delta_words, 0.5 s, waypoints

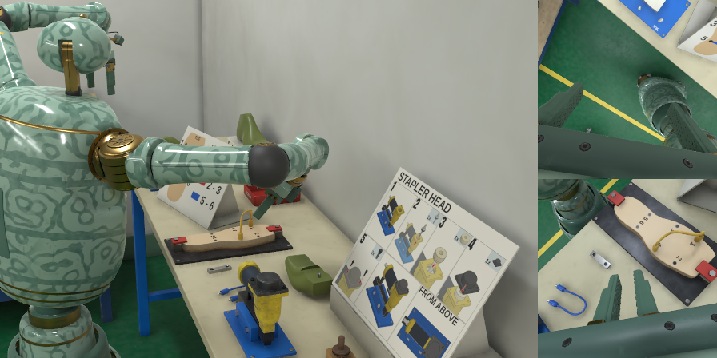R -14 719 1713, -56 81 16, 28 0 96, 18. L -503 528 2221, 0 100 0, 66 0 -75, 110. Base. Camera 861, 0 35 94, 100 -1 0

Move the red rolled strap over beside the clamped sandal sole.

R right 0 L right 0 B470428501
